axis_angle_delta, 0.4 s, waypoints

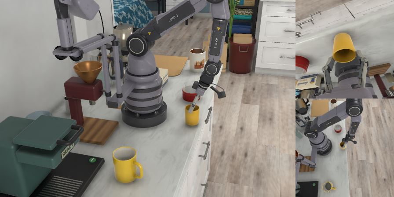R 218 -12 85, -37 1 -93, -3 -100 0, 57. Camera 451 -1235 776, -29 84 -46, 95 31 -4

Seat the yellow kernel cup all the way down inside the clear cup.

position: -2.3 12.8 7.5; rotation: 0.10 -0.03 0.99 4.2; gripper: 4.8
